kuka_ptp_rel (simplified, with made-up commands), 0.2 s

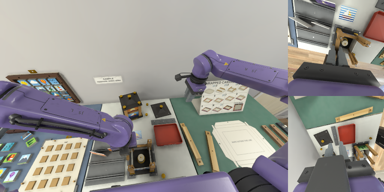R joints 143 62 47 113 79 106 -80, 449 -290 303, 0 0 -100, -100 3 0, 22. L joints 148 17 55 141 -39 -54 -72, 259 55 206, 1 1 -100, 6 -100 -1, 10. Torso joints 787. Base. Camera 128 -9 702, 67 -8 -74, -11 -99 0

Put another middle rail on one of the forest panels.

R: PTP_REL {A1 0.06, A2 0.03, A3 0.01, A4 0.10, A5 -0.02, A6 0.03, A7 0.06}
L: PTP_REL {A1 -0.75, A2 -2.20, A3 -0.40, A4 0.47, A5 -2.66, A6 2.50, A7 0.65}
L: GRIP(0.0)
